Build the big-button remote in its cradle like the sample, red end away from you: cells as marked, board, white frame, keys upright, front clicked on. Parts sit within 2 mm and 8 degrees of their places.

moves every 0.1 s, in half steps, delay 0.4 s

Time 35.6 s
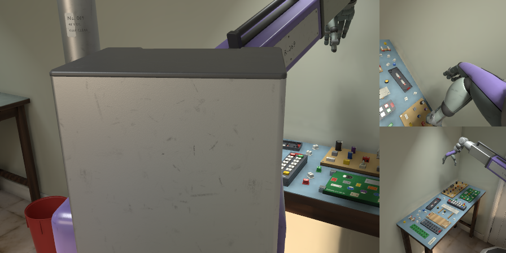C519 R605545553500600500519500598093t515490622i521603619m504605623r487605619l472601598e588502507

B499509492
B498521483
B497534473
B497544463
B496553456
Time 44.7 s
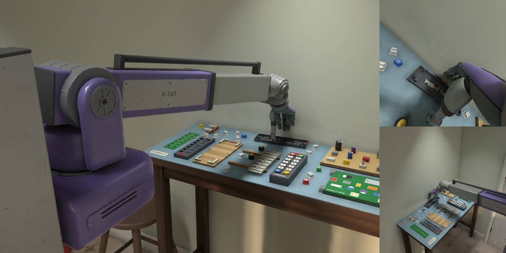C519 R576628588500600500546500589093t515490622i521603619m504605623r487605620l472601598e550573544

R498502499
R498510499
R500520500
R500524500
R500528500
R500526500
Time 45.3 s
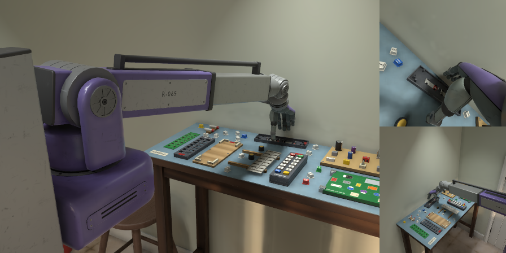C519 R576629589500600500546500589093t515490622i521604619m504605623r487606620l472601598e550574544

R501522498
R501516498
hold
R498502499
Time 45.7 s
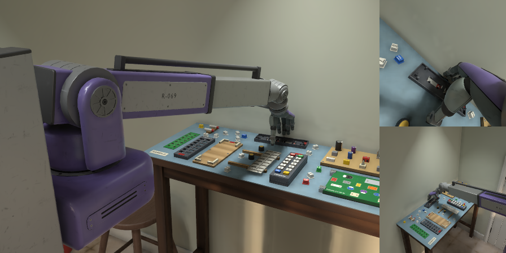C519 R576634589500600500546500589093t515490622i521604619m504605623r487606620l472601598e550579544

hold
hold
hold
R499496497t501504500i500497501m500497500r500496500l500498501
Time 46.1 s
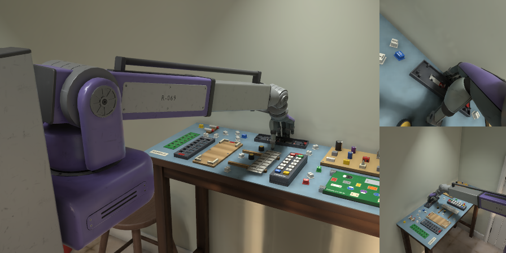C519 R576637589500600500546500589093t515490622i521604619m504605623r487606620l472601598e550581544

R499492497t501505500i500496502m500495500r500495500l500497502
R501490498t500505500
Rt500505500i500496501m500496500r500497499
Rt500505500i500496501m500496500r500496500l500497501
Rt500505500m500496500r500495500l500497502
Rt500505500i500499500m500496500r500495500l500498501
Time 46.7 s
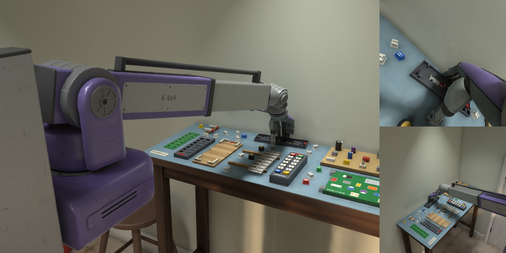C519 R576636589500600500546500589090t515495622i521600620m504601623r487601620l472599600e550580544

Rt500505500m500495500r500495500l500501500
Rt500504500i500499500m500495500r500495500l500498501
Rt500503500i500496501m500495500r500495500l500497502
Rt500503500i500493502m500495500r500495500
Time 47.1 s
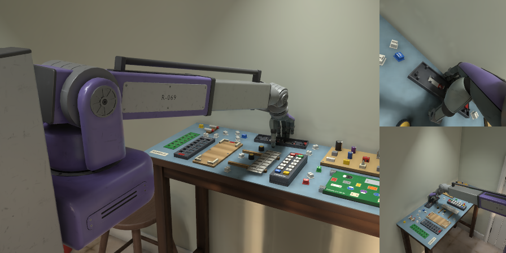C519 R576636589500600500546500589081t515501622i521596621m504596623r488596620l472596601e550580544

Rt500503500i500490502m500495500r500495500l500496502
Ri500489501m500495500r500495500l500496502
Rt500502500i500493500m500495500r500495500l501496502
Rt500502500i500496500m500495500r500495500l501496501
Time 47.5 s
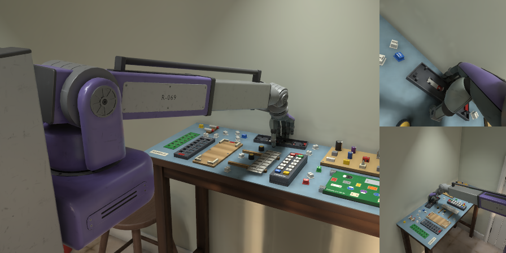C519 R576636589500600500546500589071t515505622i521593622m504590623r488590619l472593603e550580544

Rt499502500i500495500m500495500r500495500l500496501
Rt499503500i500494500m500495500r500495500l500497501
Rt500504500m500495500r500495500l500501500
Rt500500499i500501500m500495500r500495500l501500500
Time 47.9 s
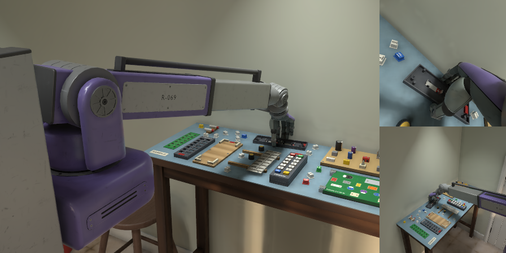C519 R576636589500600500546500589060t516508622i521582623m504584623r488584619l472588604e550580544

Rt500503500i500499500m500499500r500499500l500497501
Rt500510499i500495500m500498499r500499500l500493502
Rt500518498i500491500m500497499r500498500l500490502
Rt500521497i500489499m500494499
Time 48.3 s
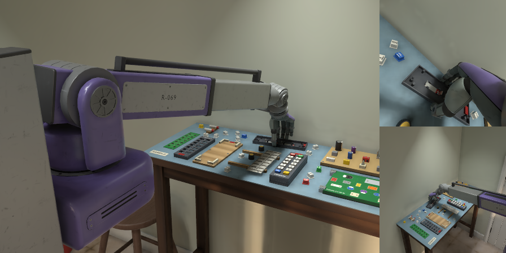C519 R576636589500600500546500589055t515509622i521579623m504580623r488579620l472587605e550580544

Rt500519497
Rr500496499
hold
hold
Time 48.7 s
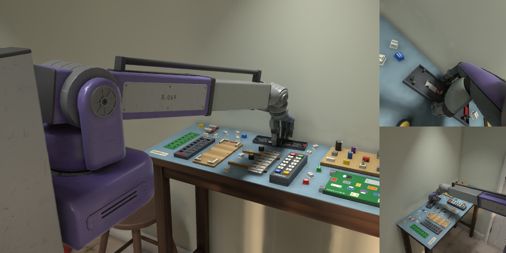C519 R576636589500600500546500589053t516511622i521579623m504580623r487580620l472577607e550580544

hold
R498492499
R498482499
R497460498t499518496r501497500
R491444495500494500500
R475444487503480499500
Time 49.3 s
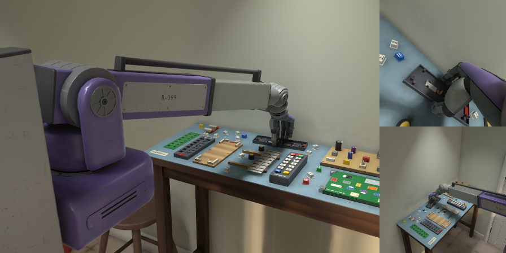C519 R576636589500600500546500589053t516512623i521579623m504580623r487580619l473576607e550580544

R454458480503466499500
R431476471504450498500
R415488466504440498500
R409496462505432499500t498517496i499488499m501493498
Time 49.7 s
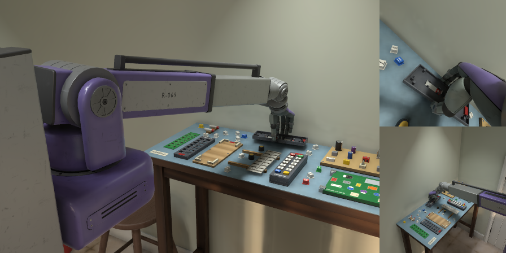C519 R575628589500600500544500590053t516512623i521580623m504580623r488580619l473576607e549572543

R407498461504430500500
R404500462504430500500
R404498462504430500500
R404498462506430501500
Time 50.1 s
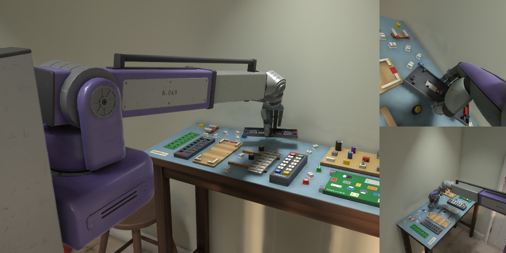C519 R563624584502600502516498599053t516512623i521580623m504580623r488580619l473576607e545570537

R404498462505428503500
R406500463504430505500
R410500463502432504500
R424500467502442504500
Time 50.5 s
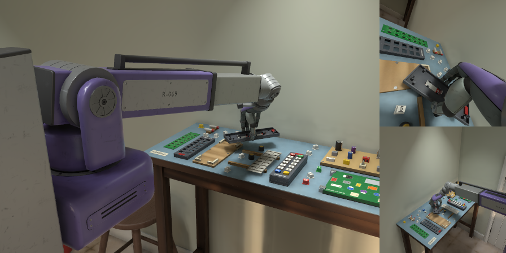C519 R543624576501600506464494593053t515512623i521580623m504580623r488580619l473576607e538571530

R441500474502456504500
R463506485501472503500
R482512492
R495516497499496502500
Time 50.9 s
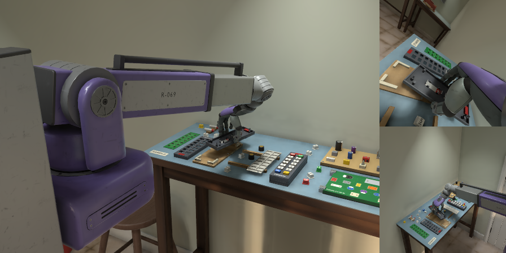C519 R525624569497600509427491567053t515512623i521580623m504580623r488580619l473576607e533571530

R499516497
R501512498
hold
hold
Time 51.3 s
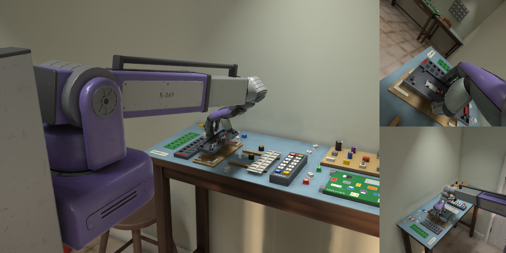C519 R518625567494599509417490554053t515512623i521580623m504580623r488580619l473576607e531573531

hold
hold
R498500499
R500506500
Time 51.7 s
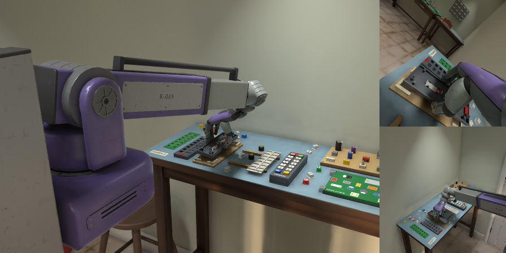C519 R518628567493599509417490554053t515512623i521580623m504580623r488580619l473576607e531575532

R500512500
R501516498499502497500
R501512498
R501506498t497517496i500488499m500493499
R499502497
R499500495
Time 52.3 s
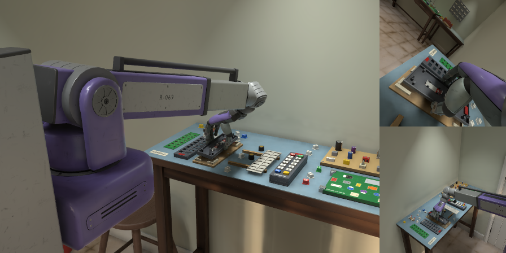C519 R518629567493599509417490554053t515512623i521580623m504580623r488580619l473576607e531576532

R499500497498500503500
R501502498495500504500
R503502499t500517497
R504500498497500501500
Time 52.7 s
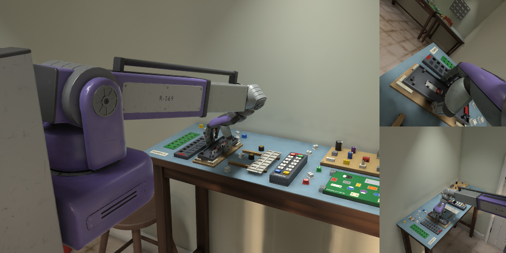C519 R518632567495600508417491555053t514512623i521580623m504581623r488581620l473576607e531578532

R502500497497500498500
R501500498496500495500
R498502499493498491500
R497502501493498489500
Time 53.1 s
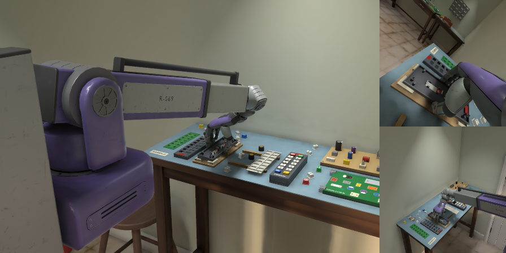C519 R519632567493600506417491555053t514512623i521580623m504581623r488581620l473576607e532579533

R497504501494500490500
R497504501496500491500
hold
R498500499
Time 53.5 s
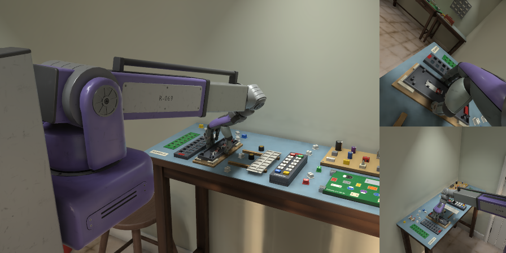C519 R519633567496600503417495555053t515512623i521580623m504580623r488581620l473576607e531578534

hold
hold
hold
hold
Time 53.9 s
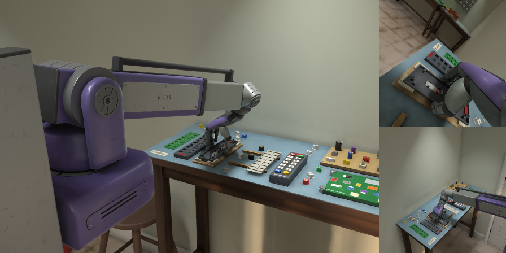C519 R518634567502600500417502555053t515512623i521580623m504580623r488581620l473576607e528577536

R500498500
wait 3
Rt500509499i500494500m500496500r500498500
Rt499500500i500501500m500501500r500501500
Rt500499500l500501500
Rr500501500
Rt500499500i500501500m500501500r500501500l500502500
Rr500502500l500502500
Rt500495499i500505500m500505500r500505500l500505499
Ri500506500m500506500r500506500l500507498
Rt500498499l500508498
Rl500508498
hold
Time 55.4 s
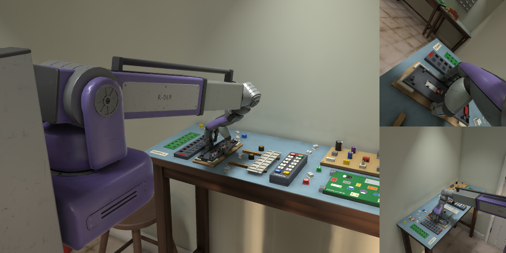C519 R518634567502600500417501555057t515510623i521582623m504582623r488582620l472578607e528577536

Rt500501500
hold
hold
R499490497
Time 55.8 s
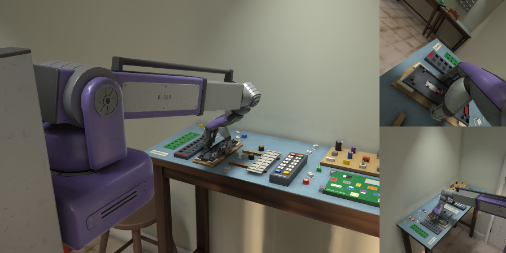C519 R518634567502600500417501555067t515506622i521588623m504588623r488588620l472588605e528577536

R498480499
R500456504500506500500
R498440515500514500500
R498438538500534500500
R497450561498554499500
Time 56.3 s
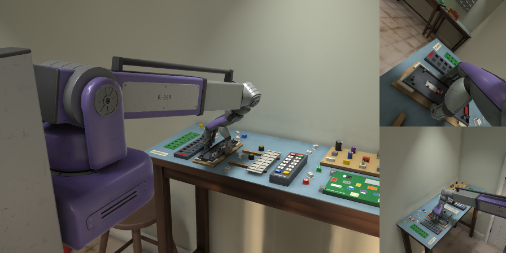C519 R518633567502600500417501555066t515507622i521588623m504588623r488588620l472589604e528576536

R496472577498566499500
R495488576498566499500
R497496556501550498500
R498498531503530499500
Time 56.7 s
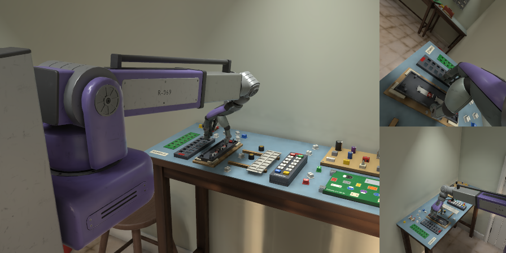C519 R518624571502600499423502563066t515507622i521588623m504588623r488588620l472589604e526569537

R500498512
hold
hold
R501498498500500500500
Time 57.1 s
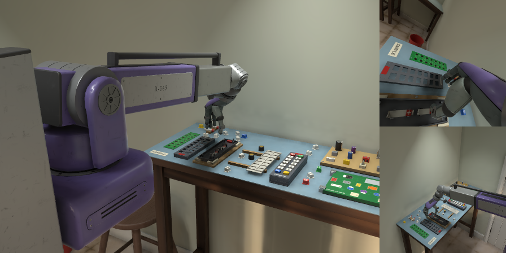C519 R517620585501600497454504589066t515507622i521588623m504588623r488588620l472589604e519565542

hold
hold
R499498497
hold
hold
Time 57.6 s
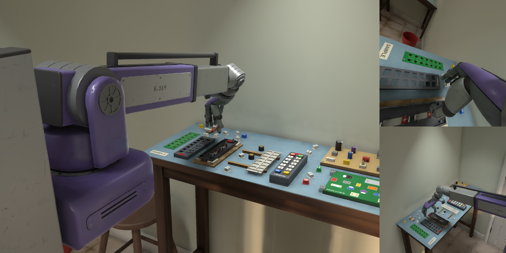C519 R517620587501600497459503591066t515507622i521588623m504588623r488588620l472589604e518565543

Ri500501500m500499500
Rt500496501i499505499m500488498r500495500l500498501
Rt500490501i497510498m501468488r500477495l501485503
Rt500486500i495513496m502456473r502454478l505462496
Rt500487499i496511496m502465471r503454469l508453480
Ri497506498m501482481r504468465l508461469
Rm501494492l505481473
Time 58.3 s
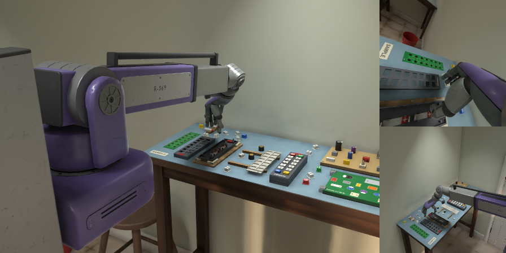C519 R517620587501600497459503591066t515505622i521591622m504581622r488585620l472588605e518566543

Rt500499500m500496493l502495485
Rr500499496l502498494
R501498498500502500500t500505500i500497501l502498495
R500500500500504500500t500508500i500494502
